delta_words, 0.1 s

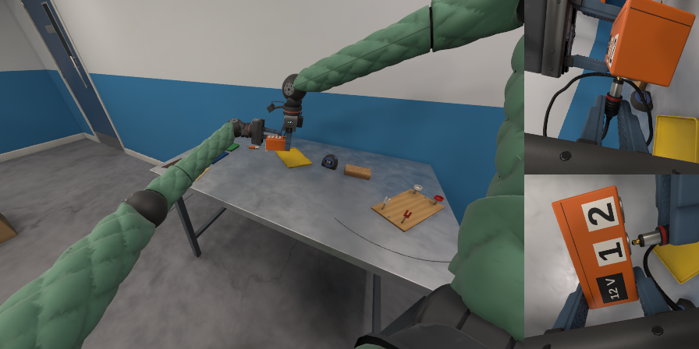R 106 301 666, -3 100 -1, 19 1 98, 50. L 73 296 745, 96 7 -27, -7 100 -1, 16. Camera 475, 0 56 83, 100 0 0

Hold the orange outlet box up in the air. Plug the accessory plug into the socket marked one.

R right 0 tipaway 0 close 10 L left 2 near 10 tipaway 0 close 16
